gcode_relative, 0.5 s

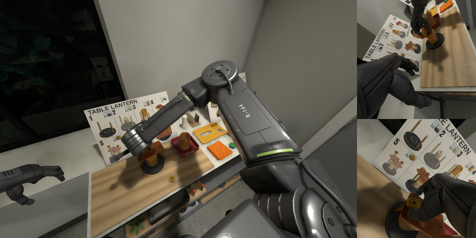R 483 -33 139, -1 0 -100, 100 -1 -1, 15, tips 10 20 104, 13 59 106, 6 37 53, -8 34 48, -18 34 44. L 440 235 205, -1 -1 -100, -52 85 0, 60, tips 13 -3 105, 20 -76 105, 5 -76 105, -9 -34 55, -18 -33 50. Base. Camera 128 -40 591, 67 -37 -64, -49 -87 0

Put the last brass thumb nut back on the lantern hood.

T1 G91 G1 X-44.5 Y-35.2 Z41.6 A-0.2 B-0.5 C23.3 S21.9
T1 M100 (thumb) 1.6 -3.3 0.0
T1 M100 (index) 0.0 4.4 0.1
T1 M100 (middle) 0.0 -0.3 8.3
T1 M100 (ring) 0.2 -0.5 4.7
T1 M100 (little) 0.5 -1.4 5.4
T2 G91 G1 X0.0 Y0.4 Z-0.1 A0.0 B0.0 C0.0 S60.6
